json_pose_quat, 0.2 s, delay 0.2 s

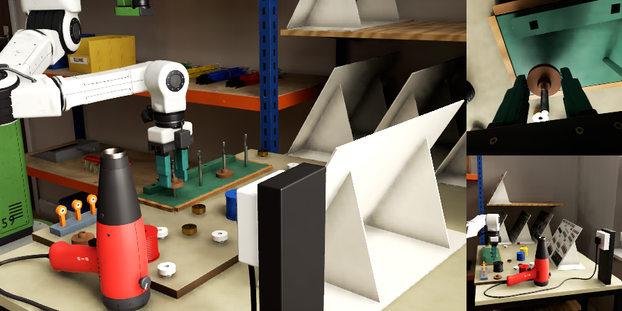R 720 -8 70, 0 1 -100, 1 100 1, 42. Base. Camera 1597 -908 484, -59 76 -28, 79 61 -3
{"arm": {"position": [0.720, -0.008, 0.070], "rotation": [0.001, 0.004, 1.000, 0.003], "gripper": 0.042}, "base": [0.000, 0.000, 0.000]}

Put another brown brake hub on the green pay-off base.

{"arm": {"position": [0.721, -0.008, 0.042], "rotation": [0.003, 0.003, 1.000, 0.002], "gripper": 0.033}}
